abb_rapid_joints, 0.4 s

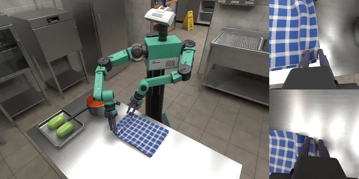R joints 27 79 -40 80 -96 53 -140, 488 -426 26, 39 0 -92, -64 -72 -28, 22. L joints 70 -17 -104 77 56 -52 68, 363 -304 25, 16 -48 -86, -63 -72 29, 22. Torso joints 837. Camera 1131 -335 831, -79 8 -61, 13 99 -4
T_ROB_R: MoveAbsJ [27.2,78.8,-40.2,79.9,-96.2,52.8,-139.6], vmax, fine, tool0;
T_ROB_R: g_MoveTo 22.0;
T_ROB_L: MoveAbsJ [69.7,-17.3,-104.0,76.7,55.9,-51.6,68.0], vmax, fine, tool0;
T_ROB_L: g_MoveTo 22.3;
Set_torso [836.7];

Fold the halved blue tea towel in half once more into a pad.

! wait
